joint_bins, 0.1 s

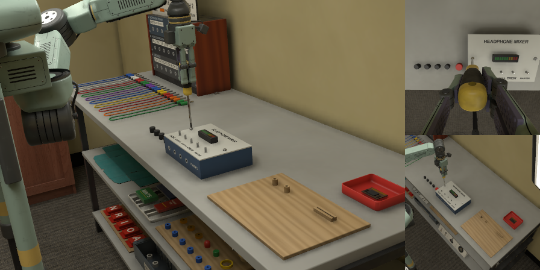R joints -74 115 73 100 62 101 -30, 658 135 229, 0 0 -100, -5 -100 0, 30. Torso joints 611. Base. Camera -8 -1182 576, 44 83 -34, 86 -50 -8

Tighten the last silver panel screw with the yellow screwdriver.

128 130 129 127 126 127 85 41 128 128 128 128
